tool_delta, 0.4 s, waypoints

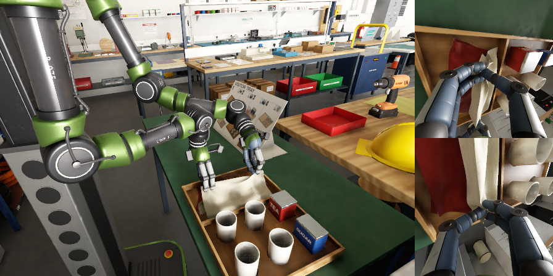R -22 497 577, 19 87 -46, 34 -50 -80, 0, tips 0 -5 141, 12 6 144, -12 6 144. L 156 495 651, 17 91 -38, 36 -42 -84, 0, tips 0 4 141, 12 -6 144, -12 -5 144. Base. Camera 579, -2 47 88, 100 4 0

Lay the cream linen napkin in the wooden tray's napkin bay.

R500460516500500500500t500514492i500487494m500488494 L500461521491500500500t500485492i500513493m500513493 B500500500
